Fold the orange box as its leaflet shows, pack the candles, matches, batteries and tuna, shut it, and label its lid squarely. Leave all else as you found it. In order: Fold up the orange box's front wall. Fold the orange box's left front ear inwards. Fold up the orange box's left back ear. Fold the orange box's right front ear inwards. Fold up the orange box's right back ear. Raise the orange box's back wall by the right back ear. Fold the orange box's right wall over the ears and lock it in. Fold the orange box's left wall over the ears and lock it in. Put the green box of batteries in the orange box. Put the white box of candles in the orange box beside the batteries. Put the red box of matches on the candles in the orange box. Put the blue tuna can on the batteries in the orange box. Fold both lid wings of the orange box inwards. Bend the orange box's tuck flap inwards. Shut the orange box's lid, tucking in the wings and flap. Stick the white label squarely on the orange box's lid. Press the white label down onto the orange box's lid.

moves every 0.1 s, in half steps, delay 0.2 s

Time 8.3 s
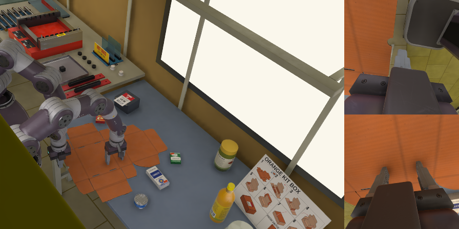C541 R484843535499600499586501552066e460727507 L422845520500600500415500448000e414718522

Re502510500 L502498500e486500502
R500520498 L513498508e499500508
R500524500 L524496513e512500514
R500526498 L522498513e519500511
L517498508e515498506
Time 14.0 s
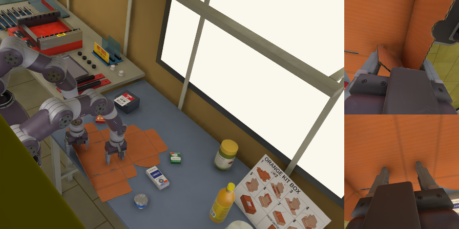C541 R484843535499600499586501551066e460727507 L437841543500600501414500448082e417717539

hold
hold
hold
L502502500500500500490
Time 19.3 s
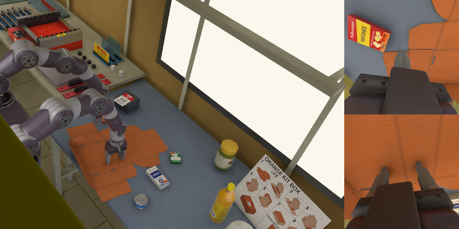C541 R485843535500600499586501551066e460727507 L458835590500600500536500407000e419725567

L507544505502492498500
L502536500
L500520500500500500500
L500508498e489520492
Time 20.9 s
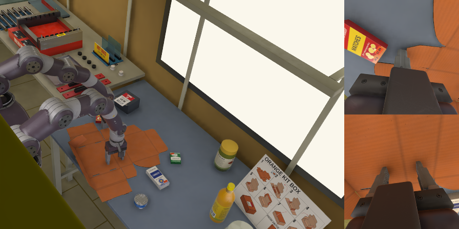C541 R485843535500600499586501551066e460727507 L464841591499600501552501414000e421736565

L529440451
L539456433
L547476421
L547506419
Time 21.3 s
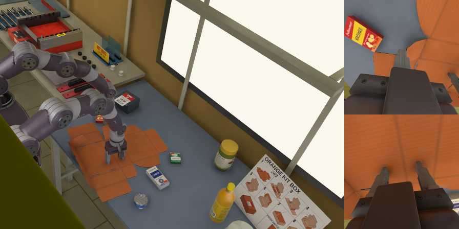C541 R485843535500600499586501552066e460727507 L468829585500600501551501414000e422725561

L546524425
L534546440
L524560459
L511558481
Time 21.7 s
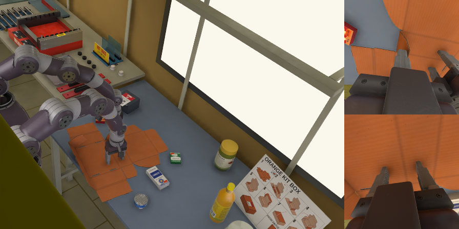C541 R485843535499600500586501552066e460727507 L478828568499600501551501414000e427727552

L500546498
L497530504
hold
L500484502
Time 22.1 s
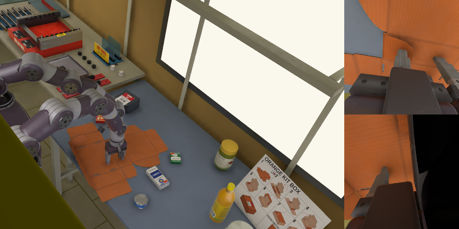C541 R485843535499600500586501552066e460727507 L481840563499600500551501414000e430738549

L497454506
L489434521
L476432541
L464446560
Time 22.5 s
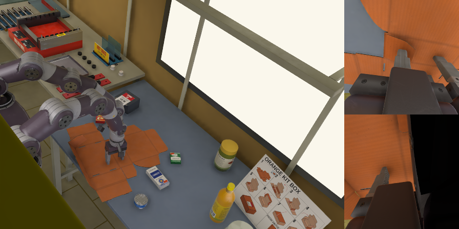C541 R485843535499600499586501552066e460727507 L481836564500600500551500414000e430734549

L457462563500502500510
L458474531500514502508
R497516494502498498485 L459478492500528502513e476464495
R493492475e502508500 L463484473502534502500e476468483
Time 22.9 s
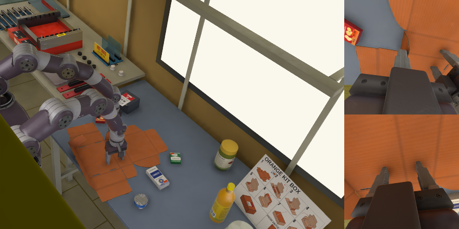C541 R485843535499600499586501552066e460727507 L474825575501600500551500414000e425722555

R490468452500500498483 L466488465502534500520
R489466430 L471492460500534500500
R482486409502500498488 L476496454500534502506
R481500399 L482500451500534502500
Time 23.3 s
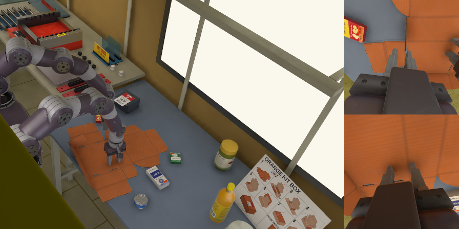C541 R484841530500600499586501552039e460722505 L466822571500600500530500404020e420714553

R481502399500500500487 L485504450500534500507
R483502403498500500500 L486506452500532500500
R481502403498500500492 L484508452500532500506
R477504402 L486516452498534500500
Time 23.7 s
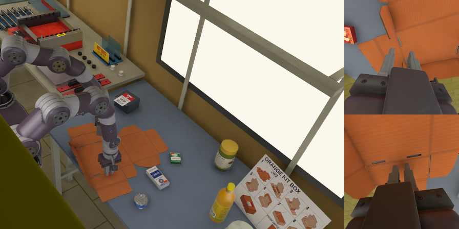C541 R480839509500600501586499552014e463714495 L462822561500600501504500400033e418711547

R472504406500502500495 L486530454498532500500
R455504417 L490558470500520500500
R434506433 L495580489
R423508459498500500500 L498572498500502500500
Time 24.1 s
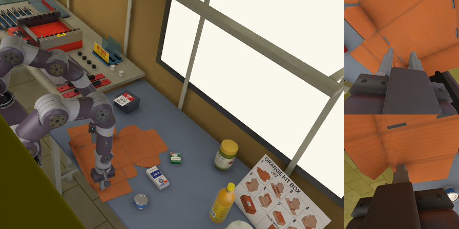C541 R474840488501600501586499551000e468712484 L459826550500600500479500402039e418712542

R413508488 L498556500
R421506530 L500540502
R440504559 L498528502
R466502546 L498518502
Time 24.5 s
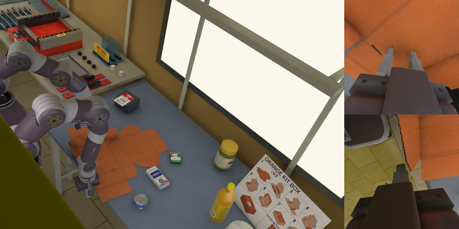C541 R458841479500600500586499551000e465714483 L458841549499600500475500403039e422724541

R489500519
hold
R504500503
Re530504520
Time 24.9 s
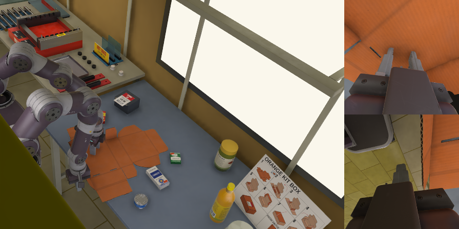C541 R450842487501600500586499551000e457715494 L458842549500600500475500403039e423726542

hold
R523500509500500502520 L498520502
R565498527
R574498534500498500540 L498522502
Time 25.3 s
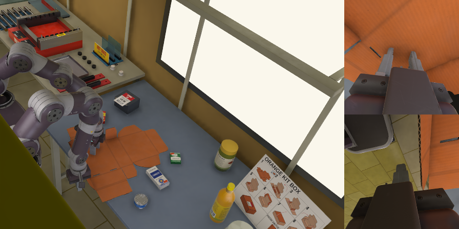C541 R450842487501600500586500551000e458715495 L458842549500600500475500403039e423726542

R550500533500498500535
R519498541500500500540
R496498558500500500531
R476500575
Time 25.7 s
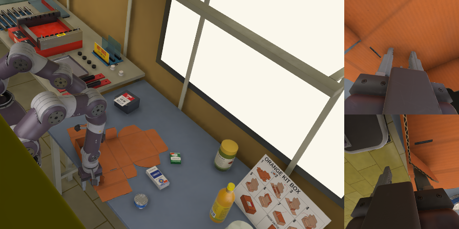C541 R462842493500600500586500552054e462714493 L458842549500600500475500403039e423726542

R456500585500500500497
R459500567
R480500530
R495500505
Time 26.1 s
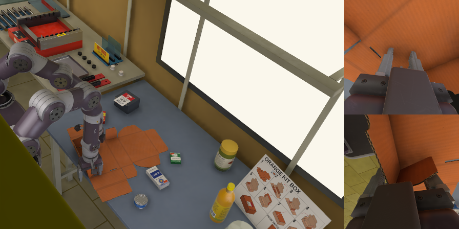C541 R457842508500600500586500552082e453715503 L458842549500600500475500403039e423726542

hold
R500500500500500500463
Re507498505
hold
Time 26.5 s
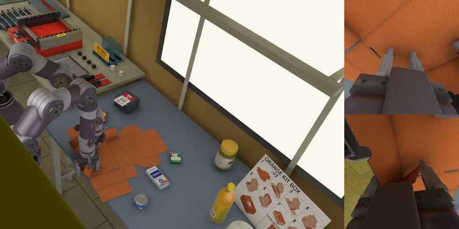C541 R455842512500600500586500552082e450715506 L458842549500600500475500403039e423726542

hold
hold
R502500500500500500490
R502500500500500500490
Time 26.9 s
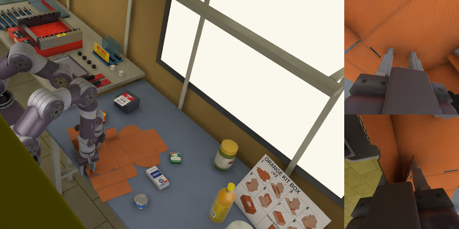C541 R455842512500600500586500551045e451714506 L458842549500600500475500403039e423726542

R502500500500500500490
R502500500500500500490
R502502500498500502490
R500502500498500502490
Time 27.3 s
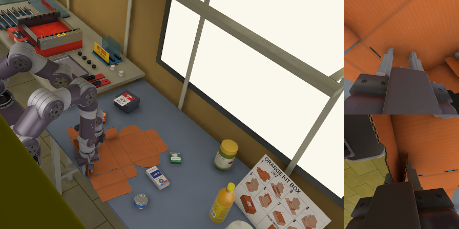C541 R455842512501600501586499551026e451714506 L458842549500600500475500403039e423726542

R502500502500500500492
R502500502
hold
hold
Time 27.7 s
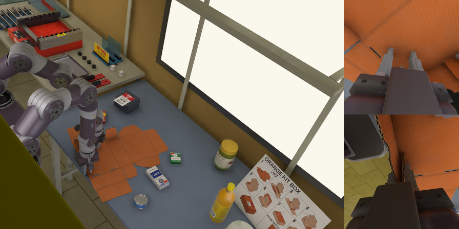C541 R455842512500600500586500551014e451715506 L458842549500600500475500403039e423726542

R500500500500498500522
hold
hold
R502500502500500502497
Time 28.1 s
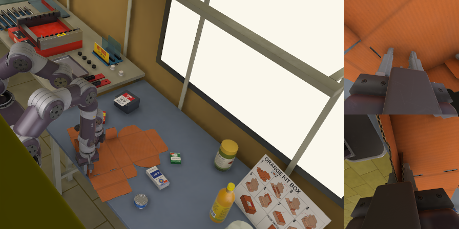C541 R455842512501600501586499551027e451714506 L458842549500600500475500403039e423726542

hold
hold
R502500500500500500500
hold
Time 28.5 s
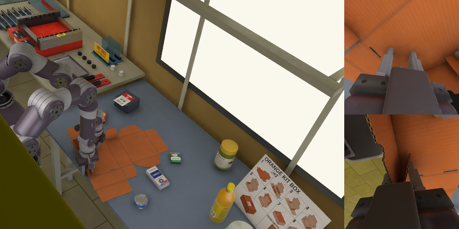C541 R455842512500600500586500552032e451714506 L458842549500600500475500403039e423726542

R500500500500500500540
R500500502500500500540
R500500502498500502530
hold
R514498486500500500506
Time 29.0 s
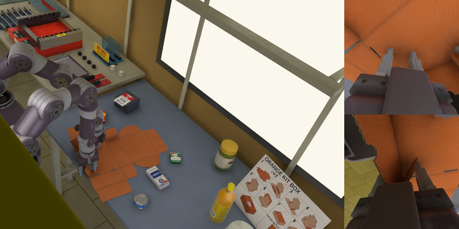C541 R455842512501600501586499551072e451714506 L458842549500600500475500403039e423726542

R536490460
R546484440500500500480
R541482433
R537486450500508500466
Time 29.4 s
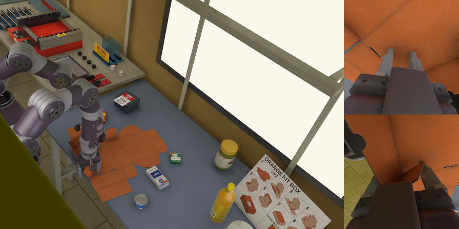C541 R458840508500600500586500551080e454713503 L458842549500600500475500403039e423726542

R537492479498522500500
R540496501498534500484
R541496508500536500500
R543496508500536500486
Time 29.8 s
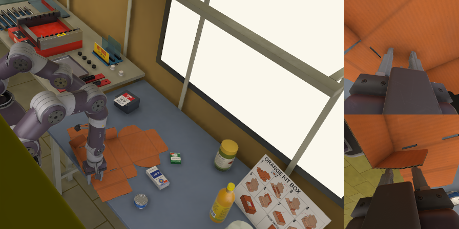C541 R466837497500600501590500544044e462710493 L459842549500600500475500403039e423726542

R542498506500536500500
R542498506500538500493
R539496509500536500500
R539498509500536500495
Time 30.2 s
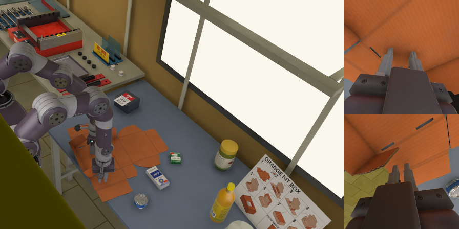C541 R475837499500600500598500517014e465711491 L459842549500600500475500403039e423726542

R541498511500538500500
R539498511500536500500
R539498511500536500500
R539498513500536500500
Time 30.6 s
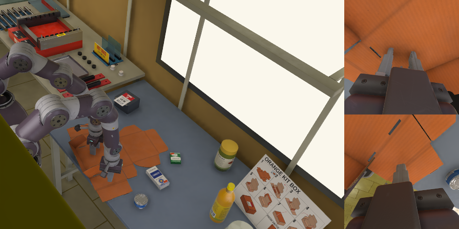C541 R484836500500600500599500489000e468712489 L459842549500600500475500403039e423726542

R539498513500536500500
R537498513500536500500
R539498513500536500500
R539498513500536500500
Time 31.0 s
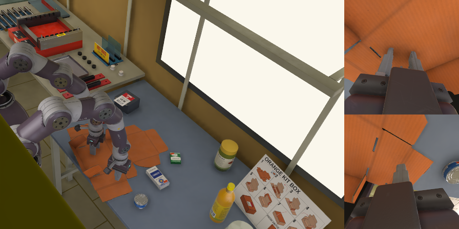C541 R493836503500600500592500462000e470714489 L459842549500600500475500403039e423726542

R539498513500536500500
R539498513500536500500
R539498513500536498500
R538502515500536498500
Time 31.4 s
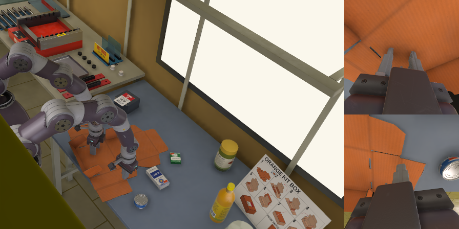C541 R501836506499600500578500437000e473717488 L459842549500600500475500403039e423726542

R538508515500536500500
R531522510500528500500
R518540504502514498500
R506544503502506498500
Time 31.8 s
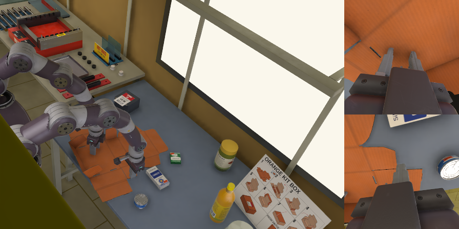C541 R509836509500600500557500418000e475722488 L459842549500600500475500403039e423726542

R502528502
R500514502
Re513496510
hold
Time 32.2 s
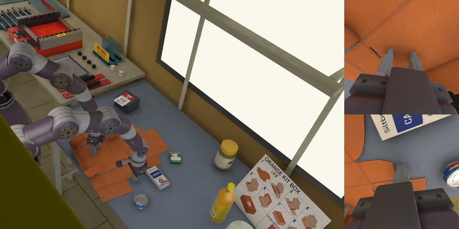C541 R512844509500600500551500414000e476730488 L459842549500600500475500403039e423726542

hold
R493504509
R488502517
R487502519
R492500513
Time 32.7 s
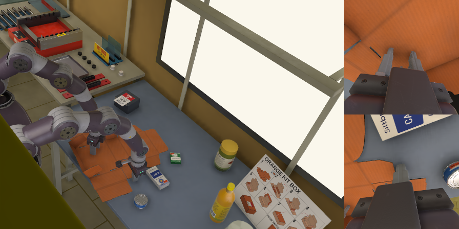C541 R511844510500600500551500414000e476730489 L459842549500600500475500403039e423726542

R492492513
R492478513
R490462515
R485452520
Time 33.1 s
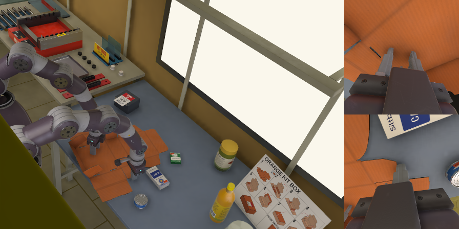C541 R510843511501600500551499414000e475730490 L459842549499600500475500403039e423726542

R477444533
R467442548
R457456567
R450478576
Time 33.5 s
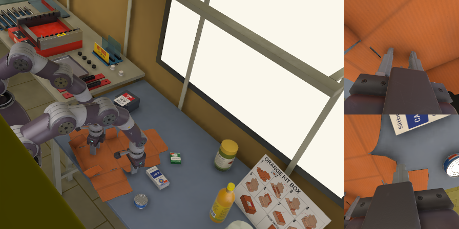C541 R509833514501600500551499414000e473720491 L459842549500600500475500403039e423726542

R449508580
R452534576
R460558561 L498522502500500500500
R471560549
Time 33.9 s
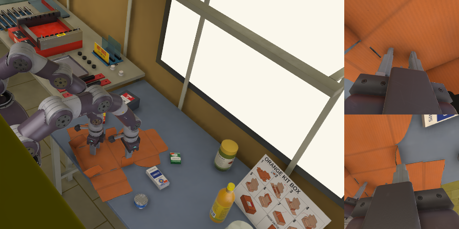C541 R499825530501600500551500414000e465715500 L459842549500600500475500403039e423726542

R487556524
R497548508
R502534500
R502516498
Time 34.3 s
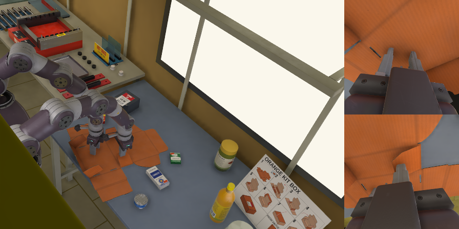C541 R493838540500600500551500414000e462728506 L459842549500600500475500403039e423726542

R504484497
R507454491
R518434474
R526432457
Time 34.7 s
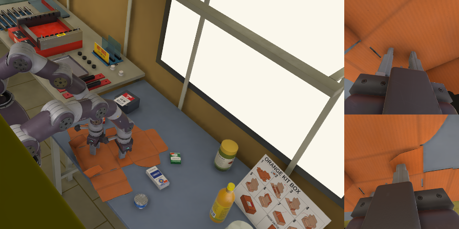C541 R493840540500600500551500414000e462730506 L459842549500600500475500403039e423726542

R536448440
R544466439498500502540
R545490478
R538512521
